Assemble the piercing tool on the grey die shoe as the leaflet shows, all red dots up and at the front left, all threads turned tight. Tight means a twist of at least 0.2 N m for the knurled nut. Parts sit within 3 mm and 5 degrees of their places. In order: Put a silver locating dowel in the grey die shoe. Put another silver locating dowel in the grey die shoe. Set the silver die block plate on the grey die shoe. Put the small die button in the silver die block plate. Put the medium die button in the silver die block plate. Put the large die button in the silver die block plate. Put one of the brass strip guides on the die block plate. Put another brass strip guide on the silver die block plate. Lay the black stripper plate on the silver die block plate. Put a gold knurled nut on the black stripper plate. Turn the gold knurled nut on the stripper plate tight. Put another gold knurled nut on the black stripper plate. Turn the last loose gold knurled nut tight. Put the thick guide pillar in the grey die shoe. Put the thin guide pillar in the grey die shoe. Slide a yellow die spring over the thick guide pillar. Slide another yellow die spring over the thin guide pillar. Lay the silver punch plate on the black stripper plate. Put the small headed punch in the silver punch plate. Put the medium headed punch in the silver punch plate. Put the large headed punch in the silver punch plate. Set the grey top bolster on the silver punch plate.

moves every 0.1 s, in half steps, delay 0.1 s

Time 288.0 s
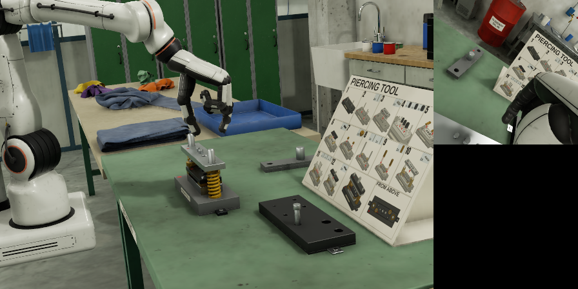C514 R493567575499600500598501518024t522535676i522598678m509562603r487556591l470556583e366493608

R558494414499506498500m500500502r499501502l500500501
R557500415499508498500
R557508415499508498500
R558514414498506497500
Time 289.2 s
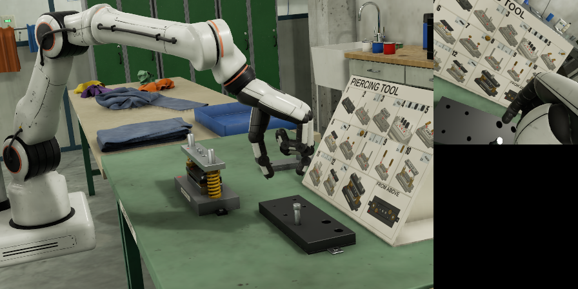C514 R530582520499600501600501504024t522535677i522599678m509561605r486557593l469556584e413507576

R516540476
R505532492
R498516501
hold
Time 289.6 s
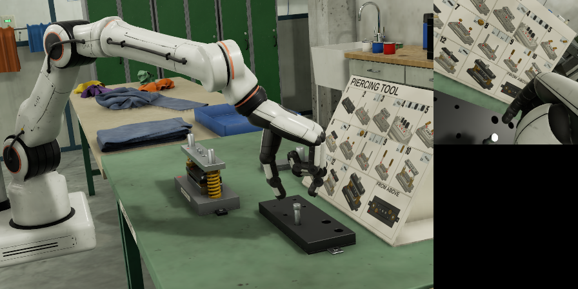C514 R533590515500600501600500503024t522535677i522599678m509561605r486557593l469556584e418513571

R499498503
hold
hold
hold
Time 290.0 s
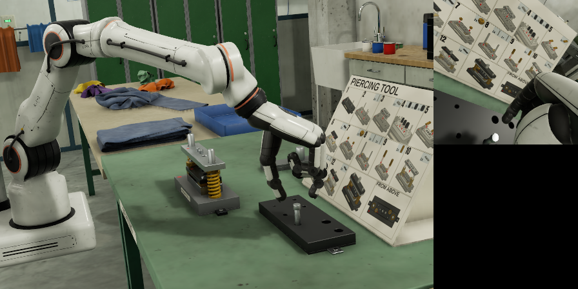C514 R533591515500600500600500503024t522535677i522599678m509561605r486557593l469556584e418513571

R497496502
R497494502
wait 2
R498498504
hold
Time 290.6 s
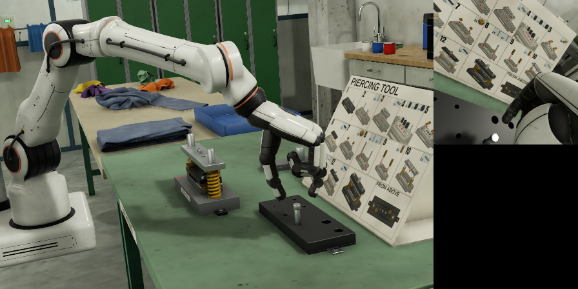C514 R533590515500600500600500503024t522535677i522599678m509561605r486557593l469556584e418512571

R497502502t500505500i500496500
R498516501i500495500
R498526501t500505500
R497528502t500505500i500495500
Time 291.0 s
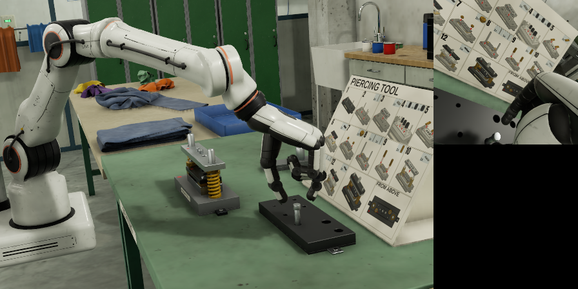C514 R533593515500600500600500503018t522539677i522595678m509562605r486557593l469556584e418513571

R497520502i500495500
R498510501t500504500i500495500
Rt500504500i500495500
Rt499504500i500495500
